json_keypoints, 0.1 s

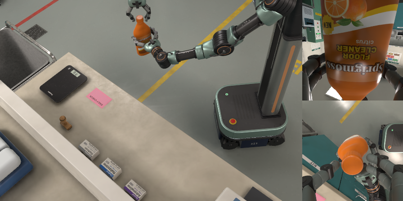R 680 -54 212, 0 -2 -100, -100 -4 0, 49, tips 0 -33 145, 12 33 146, -12 33 146. L 675 -55 99, 43 -90 0, 90 43 -1, 90, tips 0 58 146, 12 -49 147, -12 -49 147. Camera 562 1378 1378, 5 -60 -80, -99 4 -10
{"right": {"points": [680.1, -52.0, 331.8, 714.8, -52.3, 211.8, 645.7, -55.4, 211.8], "thumb": [0.0, -33.1, 145.0], "index": [11.5, 33.1, 146.0], "middle": [-11.5, 33.1, 146.0]}, "left": {"points": [623.8, 53.6, 99.2, 724.7, -31.4, 98.6, 625.4, -78.3, 99.6], "thumb": [0.0, 57.6, 146.0], "index": [11.5, -49.4, 146.6], "middle": [-11.5, -49.5, 146.8]}}

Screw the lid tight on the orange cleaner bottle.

{"right": {"points": [679.1, -52.2, 332.0, 715.1, -52.5, 212.2, 644.0, -55.6, 211.9], "thumb": [0.0, -34.8, 145.6], "index": [11.5, 34.1, 147.1], "middle": [-11.5, 34.1, 147.1]}, "left": {"points": [623.3, 53.6, 101.0, 717.6, -34.6, 100.8, 631.6, -75.3, 101.5], "thumb": [0.0, 31.8, 145.5], "index": [11.5, -30.1, 145.6], "middle": [-11.5, -29.5, 145.8]}}
